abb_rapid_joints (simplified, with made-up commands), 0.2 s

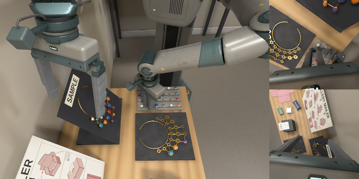R joints 102 0 -67 42 71 -103 38, 809 -31 352, 25 0 -97, 0 -100 0, 128. L joints 100 20 -118 107 92 -64 58, 551 63 20, 0 0 -100, -43 -90 0, 16. Torso joints 708. Base. Camera 961 211 697, -55 -28 -79, -40 91 -5
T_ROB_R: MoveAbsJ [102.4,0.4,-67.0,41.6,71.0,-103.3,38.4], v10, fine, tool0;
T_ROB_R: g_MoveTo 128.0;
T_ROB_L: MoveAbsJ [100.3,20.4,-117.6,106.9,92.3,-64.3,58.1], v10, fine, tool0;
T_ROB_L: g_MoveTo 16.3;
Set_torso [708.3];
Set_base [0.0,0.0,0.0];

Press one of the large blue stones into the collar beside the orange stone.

T_ROB_R: MoveAbsJ [102.4,0.4,-67.0,41.7,71.0,-103.4,38.4], v10, fine, tool0;
T_ROB_L: MoveAbsJ [101.5,21.4,-116.9,107.2,93.7,-65.3,56.9], v80, fine, tool0;
T_ROB_L: g_MoveTo 0.3;
Set_base [-0.1,-0.2,0.0];
